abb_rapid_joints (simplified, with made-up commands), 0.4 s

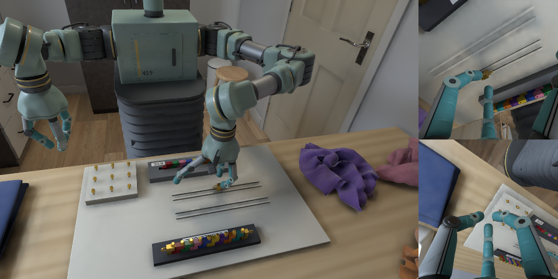R joints 102 57 -82 116 -123 130 105, 417 -286 165, 0 0 -100, 1 100 0, 18, tips 0 -17 146, 14 9 146, -14 9 146. L joints 96 25 -95 92 -118 106 -57, 525 97 65, 0 0 -100, 0 -100 0, 86, tips 0 111 126, 18 -10 147, -18 -10 147. Torso joints 254. Base. Camera 987 -84 584, -75 24 -62, 26 96 6
T_ROB_R: MoveAbsJ [102.4,57.0,-81.8,116.0,-122.7,130.1,104.7], v10, fine, tool0;
T_ROB_R: g_MoveTo 17.9;
T_ROB_R: Set_thumb [0.0,-17.3,146.3];
T_ROB_R: Set_index [14.4,8.6,146.2];
T_ROB_R: Set_middle [-14.4,8.6,146.2];
T_ROB_L: MoveAbsJ [96.2,24.6,-95.0,91.9,-118.4,105.8,-56.6], v10, fine, tool0;
T_ROB_L: g_MoveTo 86.2;
T_ROB_L: Set_thumb [0.0,111.3,126.1];
T_ROB_L: Set_index [18.5,-10.1,147.1];
T_ROB_L: Set_middle [-18.4,-10.0,146.7];
Set_torso [253.6];
Set_base [0.0,0.0,0.0];

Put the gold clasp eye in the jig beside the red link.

T_ROB_R: g_MoveTo 18.2;
T_ROB_R: Set_thumb [0.0,-17.5,146.0];
T_ROB_R: Set_index [14.7,8.9,146.3];
T_ROB_R: Set_middle [-14.7,8.9,146.3];
T_ROB_L: MoveAbsJ [94.1,24.8,-95.5,91.9,-119.5,104.0,-55.8], v30, fine, tool0;
T_ROB_L: g_MoveTo 86.3;
T_ROB_L: Set_thumb [0.0,112.6,125.4];
T_ROB_L: Set_index [19.3,-9.4,147.0];
T_ROB_L: Set_middle [-18.0,-9.5,146.7];
Set_base [0.1,0.0,0.0];
